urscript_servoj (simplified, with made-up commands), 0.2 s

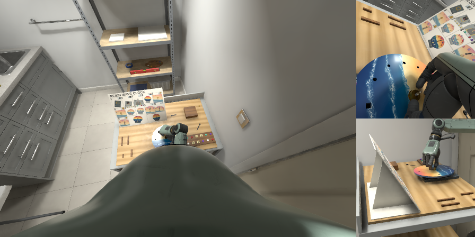R joints 6 -2 95 34 -76 -67, 494 77 59, 1 0 -100, 53 85 0, 16, tips 23 32 129, 23 81 130, 8 53 89, -13 49 80. Torso joints 822. Base. Camera 99 -3 968, 53 -2 -85, -4 -100 0
servoj([0.0999, -0.0379, 1.6583, 0.5859, -1.3334, -1.1670])
rq_move(221)
set_thumb([0.023, 0.032, 0.129])
set_index([0.023, 0.081, 0.130])
set_middle([0.008, 0.053, 0.089])
set_ring([-0.013, 0.049, 0.080])
set_torso([0.822])
set_base([0.000, 0.000, 0.0000])

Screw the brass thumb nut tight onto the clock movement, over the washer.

servoj([0.1072, 0.0715, 1.5379, 0.6330, -1.5365, -1.4630])
rq_move(220)
set_base([0.000, 0.000, 0.0002])
